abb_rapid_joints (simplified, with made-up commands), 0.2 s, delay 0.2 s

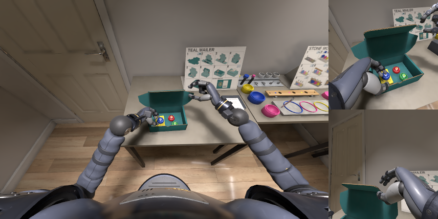R joints 4 43 -15 122 66 -14 17, 516 -131 236, 43 80 -41, 73 -4 68, 24, tips 16 27 124, 24 67 126, 7 67 126, -10 41 64, -22 40 58. L joints 5 17 -27 134 15 -80 55, 428 40 113, 6 -55 -83, -100 -8 -2, 23, tips 15 -28 124, 23 -66 125, 6 -66 125, -10 -40 65, -22 -39 58. Torso joints 701. Base. Head 0 53. Camera 124 0 605, 61 0 -80, 0 -100 0
T_ROB_R: MoveAbsJ [3.9,42.9,-14.9,122.5,66.3,-13.9,16.9], v10, fine, tool0;
T_ROB_R: g_MoveTo 24.2;
T_ROB_R: Set_thumb [15.5,27.5,124.2];
T_ROB_R: Set_index [23.5,66.6,125.6];
T_ROB_R: Set_middle [6.5,66.7,125.5];
T_ROB_R: Set_ring [-9.8,41.1,64.4];
T_ROB_R: Set_little [-21.7,39.5,57.7];
T_ROB_L: MoveAbsJ [5.1,17.0,-27.1,134.2,14.7,-80.3,55.3], v10, fine, tool0;
T_ROB_L: g_MoveTo 22.9;
T_ROB_L: Set_thumb [15.0,-27.8,124.0];
T_ROB_L: Set_index [23.3,-65.9,125.3];
T_ROB_L: Set_middle [5.7,-65.7,124.7];
T_ROB_L: Set_ring [-9.6,-40.2,65.2];
T_ROB_L: Set_little [-21.6,-39.4,57.9];
Set_torso [701.4];
Set_base [0.0,0.0,0.0];
Set_head [0.0,52.8];

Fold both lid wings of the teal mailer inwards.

T_ROB_R: MoveAbsJ [2.4,53.7,-13.2,118.5,89.4,-15.5,17.6], v300, fine, tool0;
T_ROB_R: g_MoveTo 24.3;
T_ROB_R: Set_thumb [15.7,27.5,124.1];
T_ROB_R: Set_index [23.9,67.2,125.5];
T_ROB_R: Set_middle [6.3,66.9,125.1];
T_ROB_R: Set_ring [-9.8,40.1,65.4];
T_ROB_R: Set_little [-21.6,39.5,58.7];
T_ROB_L: MoveAbsJ [-2.6,26.2,-7.7,133.2,39.8,-64.4,52.3], v400, fine, tool0;
T_ROB_L: g_MoveTo 23.1;
T_ROB_L: Set_index [23.3,-66.6,124.9];
T_ROB_L: Set_middle [5.8,-65.7,124.7];
T_ROB_L: Set_ring [-9.7,-40.2,65.1];
T_ROB_L: Set_little [-21.6,-39.5,59.7];
Set_head [0.1,52.7];
